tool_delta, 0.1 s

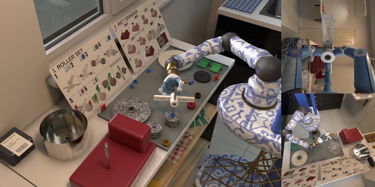R 159 967 1031, -4 -2 -100, -49 -87 4, 29, tips 0 -23 132, 20 10 132, -20 10 132. Base. Camera 1961, 1 67 74, 100 -1 0

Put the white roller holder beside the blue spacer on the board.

R500498500500500500485t500518487i480485482m516488489 B500500500
